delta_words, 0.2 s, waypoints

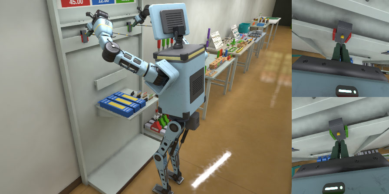R -112 312 2032, -61 67 43, 58 0 82, 5. L -423 313 1592, -60 67 43, 58 0 82, 5. Base. Camera 961, 0 46 89, 100 0 0

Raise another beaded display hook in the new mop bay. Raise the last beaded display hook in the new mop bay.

R down 9 tipaway 1 tipleft 1 close 5 L left 1 down 10 tipaway 1 tipleft 1 close 5 B500500500
